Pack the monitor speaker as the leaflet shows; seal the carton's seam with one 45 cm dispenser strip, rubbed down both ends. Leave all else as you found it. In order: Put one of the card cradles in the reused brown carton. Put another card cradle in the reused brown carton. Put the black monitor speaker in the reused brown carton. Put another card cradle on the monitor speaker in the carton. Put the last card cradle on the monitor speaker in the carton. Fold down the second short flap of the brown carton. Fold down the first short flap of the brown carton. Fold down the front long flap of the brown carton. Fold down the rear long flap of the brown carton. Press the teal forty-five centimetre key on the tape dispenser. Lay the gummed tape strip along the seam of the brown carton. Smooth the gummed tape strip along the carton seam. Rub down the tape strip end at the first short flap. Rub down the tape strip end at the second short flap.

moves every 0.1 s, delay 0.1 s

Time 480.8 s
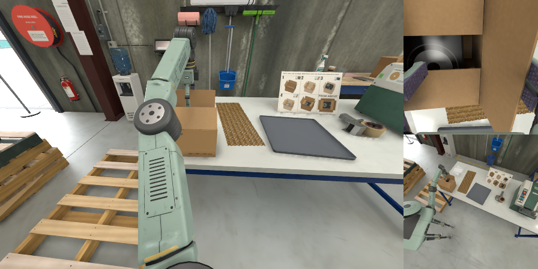C535 R489559408499599511503489599110e477543324 E488535

R497502462496500498500e454497479
R498511463495501499500e460502481
R499518476495501500500
R500519493496500500500
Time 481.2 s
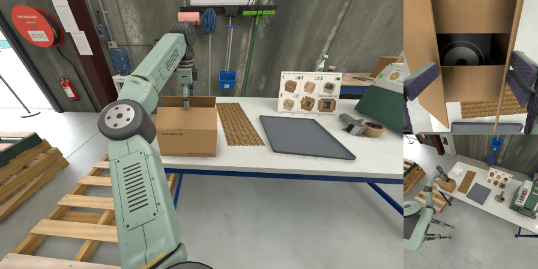C535 R488557396501600507502493600099e461541317 E488535

R501522502496500500500
R501525502497500500500
R500522501498500500500
R499517500
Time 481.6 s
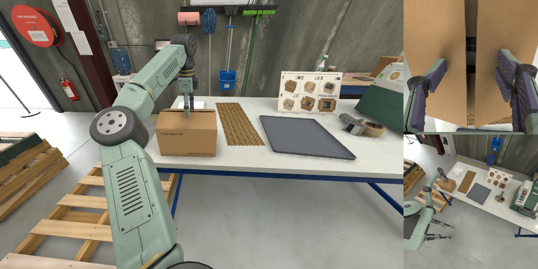C535 R488565393500600502503498600069e457545317 E488535

R500510500499500500500
hold
hold
hold
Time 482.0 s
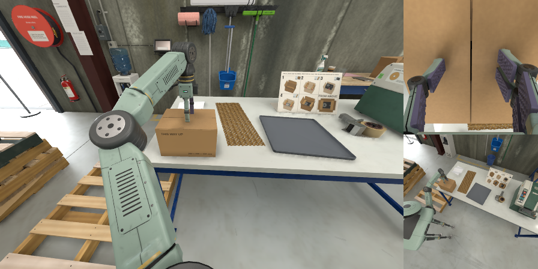C535 R488571393500600500503500600070e456547317 E488535

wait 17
R500498501500500500500
R500492501502500500500
R500480500504500499500
R500470500505500498500
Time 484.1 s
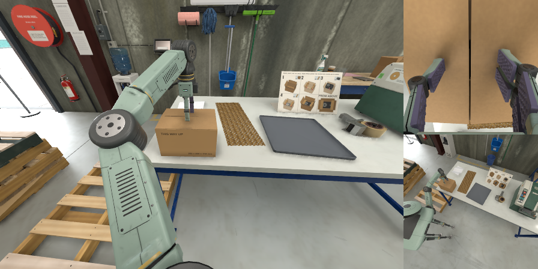C535 R488569393500600502503498600070e456546317 E488535

R500465500506500498500
R501468501506500499500
R500474501505500499500
R501483500503500499500
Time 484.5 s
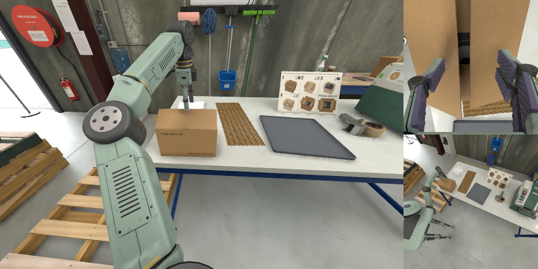C535 R488557393502600509502491600070e458540314 E488535

R500493500
R500498500501500500500
hold
hold
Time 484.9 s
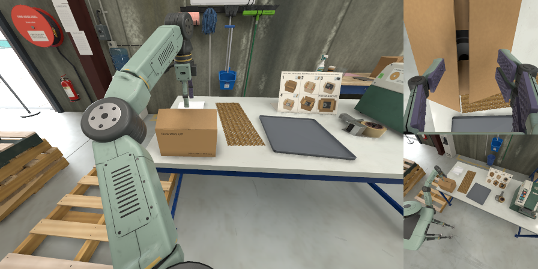C535 R488552393503599512503488599070e458538314 E488535

R500502496499500500470
R500504491498500500500
R499506487498500500500
R499507485498500500500
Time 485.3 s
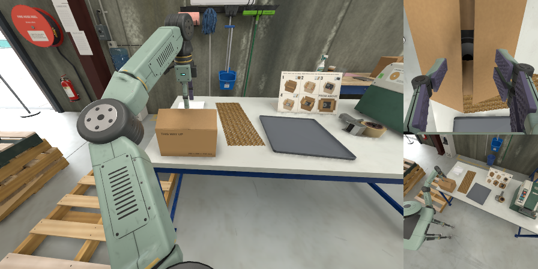C535 R488553391503599511503489599061e457539313 E488535

R499508484497500500500
R500508485497500500482
R500511488497500500500
R500514492497500500500
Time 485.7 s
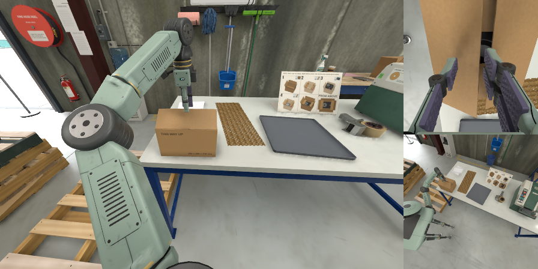C535 R488557385503600508502492600032e451540310 E488535

R500518495497501501500
R500521498496500501500
R500521499496500501500
R500521499497500501500
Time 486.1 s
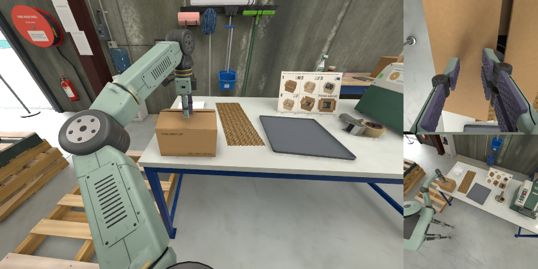C535 R488564383502600503503497600030e449543310 E488535

R500518499498500501500
R500514499498500501500
R500508500
hold
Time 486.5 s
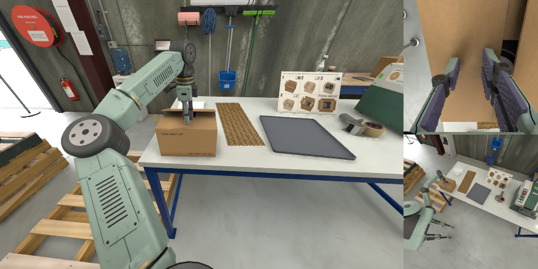C535 R488570383500600500503500600030e447546311 E488535

hold
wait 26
R500504500500500500520
R500499502
R500493504501500499500
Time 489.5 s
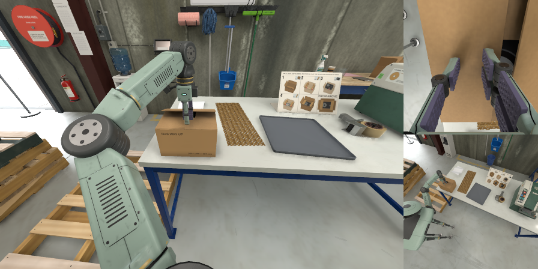C535 R488570382500600501503499600032e447546311 E488535

R500482507503500498500e505495501
R501472507506500498500e506491500
R501468508506500498500
R500469509506500498500
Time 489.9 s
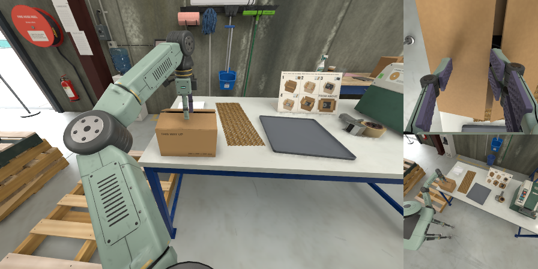C535 R488562385502600506503494600050e449544311 E488535

R500476507504500499500
R500483505503500499500
R500492502502500500500
hold
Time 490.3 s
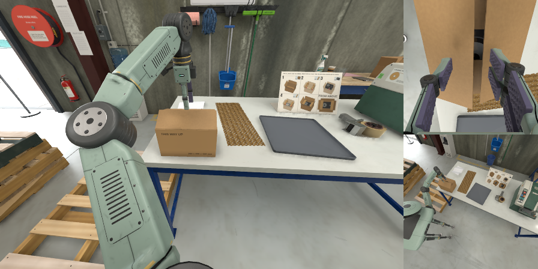C535 R488553388504599511503489599050e453539311 E488535

R500500500
hold
R500501500500500500484
R500505497499500500500
R500509494497500501481
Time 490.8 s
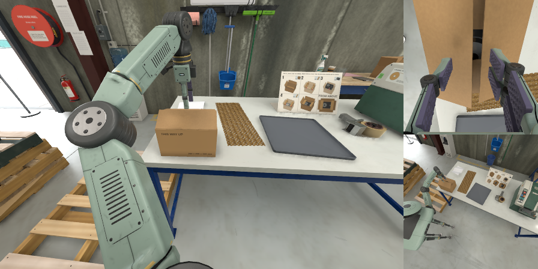C535 R488552388504599512503488599050e453539311 E488535

R499514491495500501500
R499518490495500501500
R499521492495500501500
R500523496496500501500
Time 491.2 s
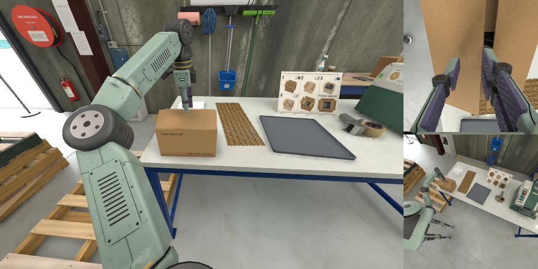C535 R488557385503600507503493600030e451541310 E488535

R500525498497500501500
R500524499497500501500
R500520499
R501514499498500501500
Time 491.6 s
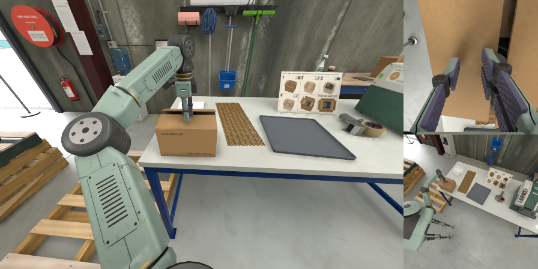C535 R488567383501600502503498600030e448545311 E488535

R500508499
hold
R500505500
hold
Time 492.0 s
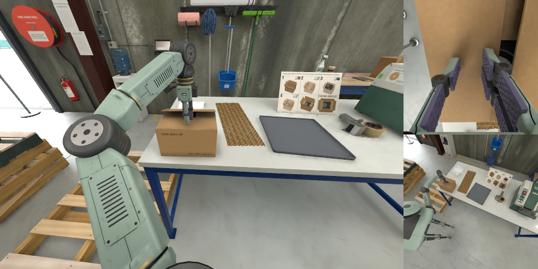C535 R488570383500600501503499600030e448547311 E488535

hold
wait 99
R500499502500500500520
R500492504502500499500
R500481508504500498500
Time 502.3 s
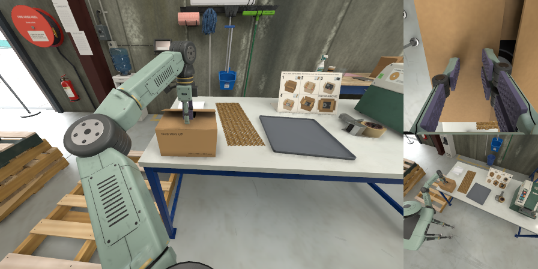C535 R488570384500600501503499600032e448546311 E488535

R500472509505500498500
R501467511506500498500
R501469511506500499500
R501475509505500499500
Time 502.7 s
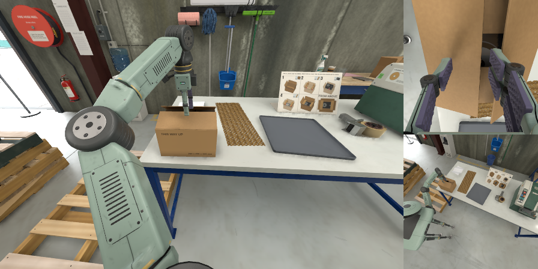C535 R488558387503600508503492600050e451542311 E488535

R500482506
R500492503502500499500
R500498501
hold
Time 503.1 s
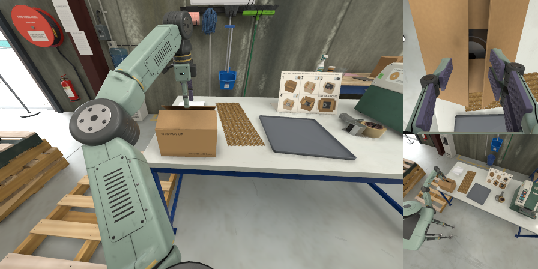C535 R488552389504599512503488599050e455538311 E488535

hold
hold
R500505500499500501500
R500509500497500501500
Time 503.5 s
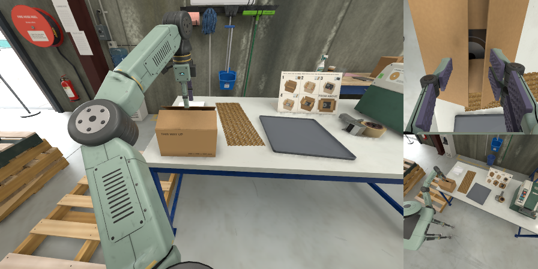C535 R488552389504599512502488599050e455538311 E488535

R500514500495500502500
R500515500494500502500
R499514500495500501500
R500511500496500501500
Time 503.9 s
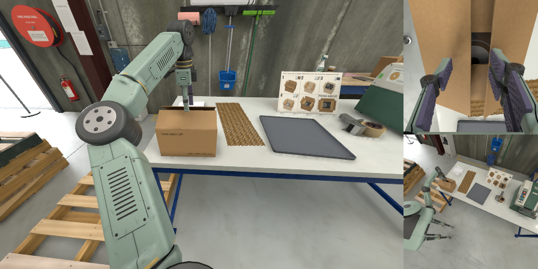C535 R488558389502600505503495600050e456540313 E488535

R500503500499500500500
R500494500502500500500
R499485499505500499500
R500480498506500498500
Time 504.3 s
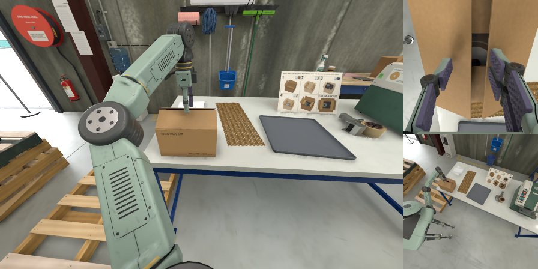C535 R488559389502600504503496600050e456540313 E488535

R500481499506500498500
R500487500504500499500
R499494500
R500498500501500500500
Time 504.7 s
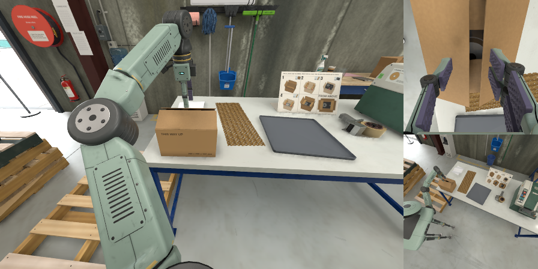C535 R488551389504599512503488599050e455538311 E488535

hold
hold
hold
B500497498
B498492496
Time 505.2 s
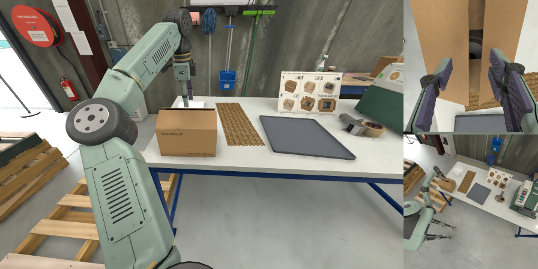C535 R488551389504599513503487599050e455537310 E488535

B497485492
B495479489
B494474486
B493470484
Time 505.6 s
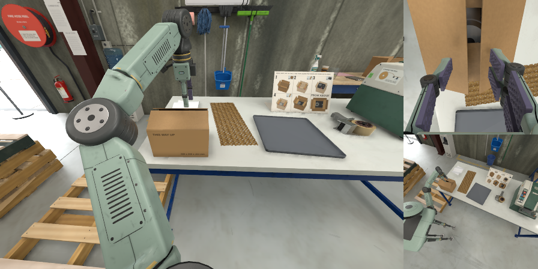C535 R488551389504599513503487599050e453537310 E488535

B492466482
B491462479
B489459478
B489457477
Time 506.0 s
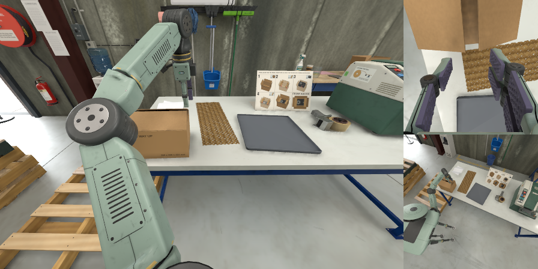C535 R488551389504599513503487599050e452537310 E488535

B489456476
B489455475
B489455475
B490457477
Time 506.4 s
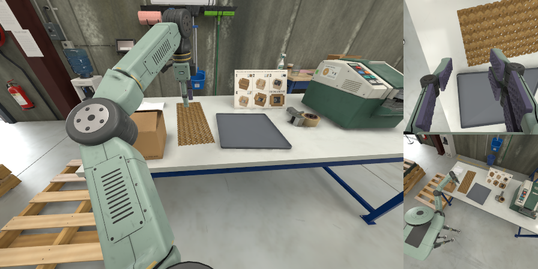C535 R488551389504599512503487599050e451537310 E488535

B490459478
B491462480
B491465481
B492470483
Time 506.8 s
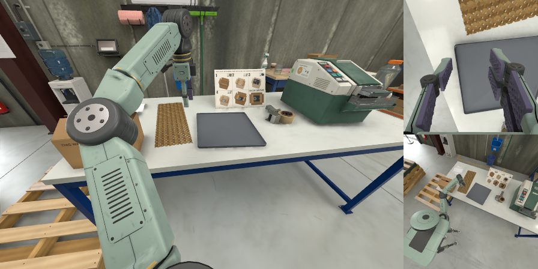C535 R488551389503599513503487599050e452537310 E488535

B494475486
B495479489
B497485492
B498491495
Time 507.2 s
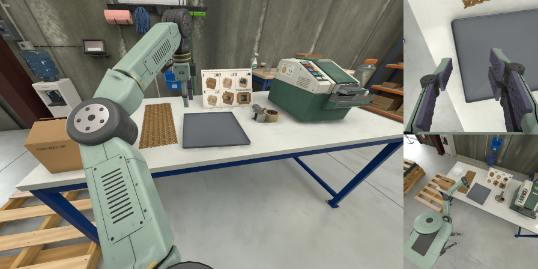C535 R488551389503599512503487599050e453537310 E488535

B500496498
B500496498
B500492495
B500485492
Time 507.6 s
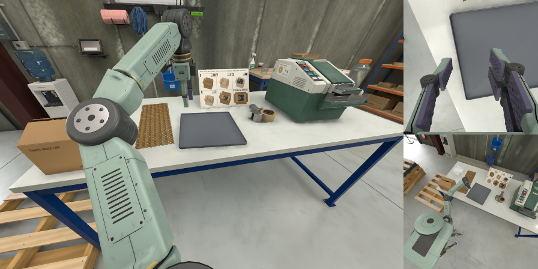C535 R488551389504599513502487599050e455537311 E488535

B501479489
B501474487
B501469484
B500465482
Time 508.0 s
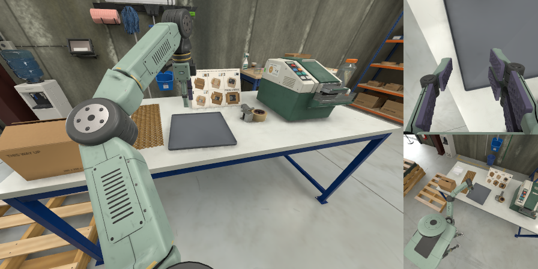C535 R488551389504599513503487599050e453537310 E488535

B500461479
B501459478
B501457477
B501456477
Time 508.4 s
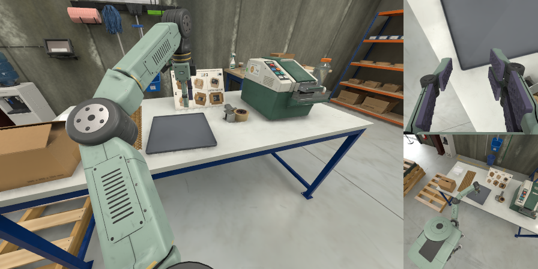C535 R488551389504599513503487599050e455537311 E488535

B500455477
B501455477
B501457477
B501459478
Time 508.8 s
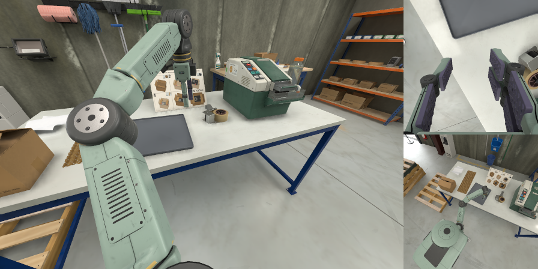C535 R488551389504599513503487599050e451537309 E488535

B500461479
B500464481
B501468483
B501473486
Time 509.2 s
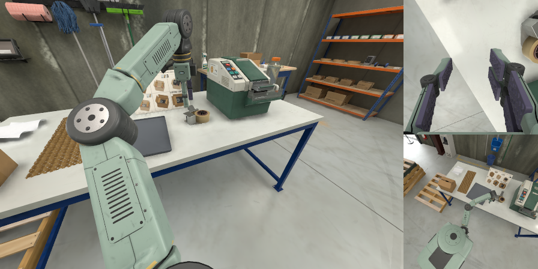C535 R488551389503599512503487599050e454537310 E488535

B501478488
B500483491
B500489494
B500495497
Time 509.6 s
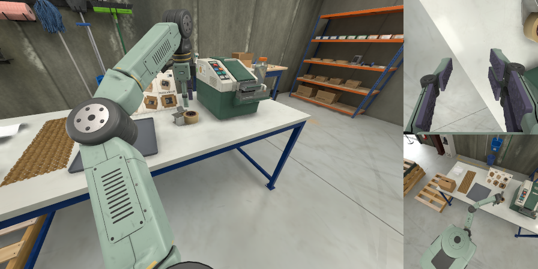C535 R488551389503599512503487599050e454537310 E488535

B501497498
B502493497
B504487493
B506481489
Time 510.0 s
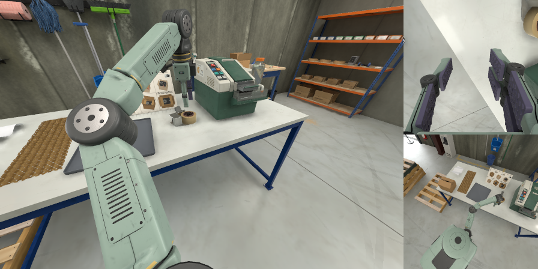C535 R488551389504599513502487599050e454537310 E488535

B507475486
B508470484
B510465482
B511462480
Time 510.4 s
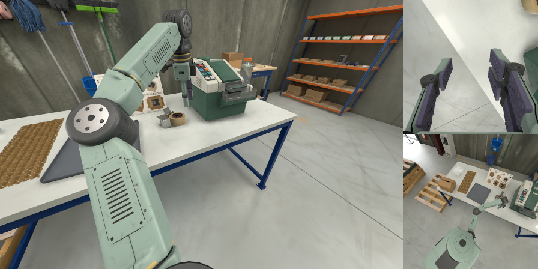C535 R488551389504599513503487599050e452537309 E488535

B511459478
B512457476
B512456476
B512455475
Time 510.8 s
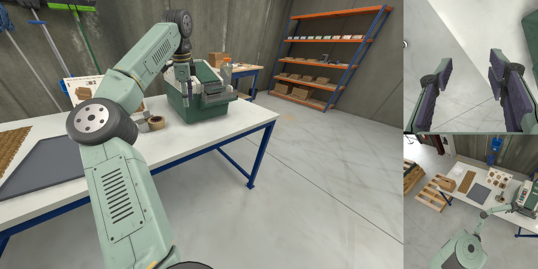C535 R488551389504599513503487599050e451537309 E488535

B512456476
B512457476
B512459477
B511460478
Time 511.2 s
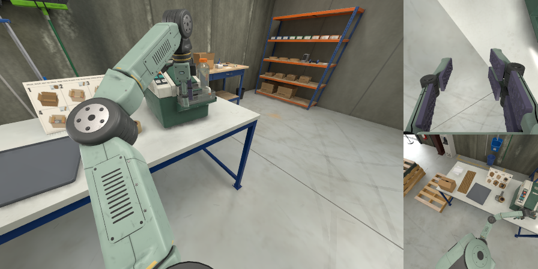C535 R488551389503599513503487599050e455537311 E488535

B510464481
B509469483
B508474486
B506479488
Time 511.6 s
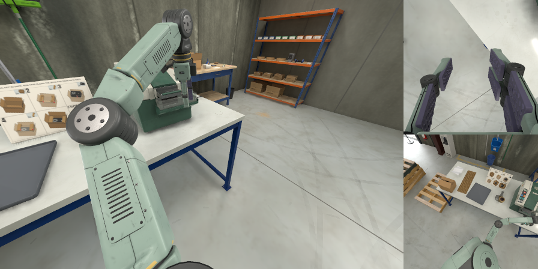C535 R488551389504599513503487599050e453537310 E488535

B504484492
B503490494
hold
hold
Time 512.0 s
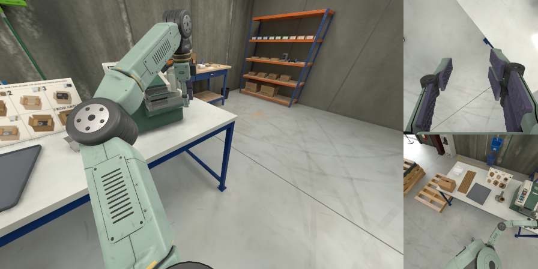C535 R488551389503599513503487599050e454537310 E488535

hold
hold
hold
hold
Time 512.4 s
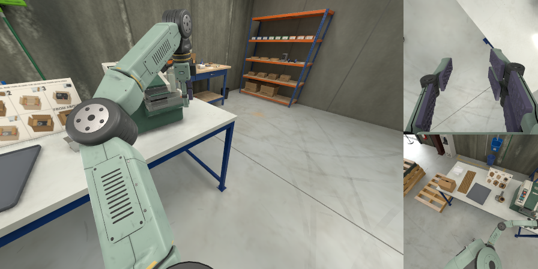C535 R488551389504599513503487599050e455537310 E488535

hold
R494498502501502502460
R486495505503504504460
R473490509507508507460
R462485512509512511460
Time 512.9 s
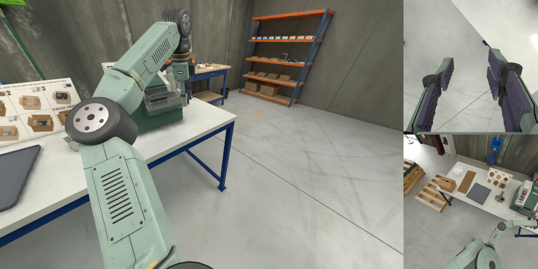C535 R485550390501599514506486599043e455537310 E488535

R453482514510514514465
R451481516511515515500
R447481517511516517500
R448481517510515518500
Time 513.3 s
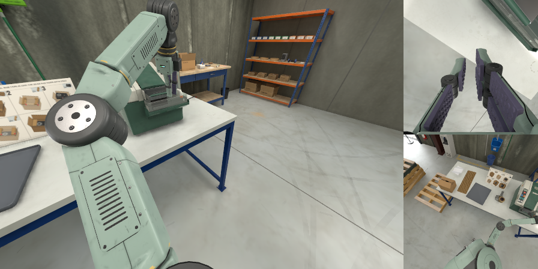C535 R468543396488595529527475593009e452533305 E488535

R448480517509515519500e490500492
R449480517509515519500e488507496
R448480518508514520500e489511498
R447480518508513521500e488513499
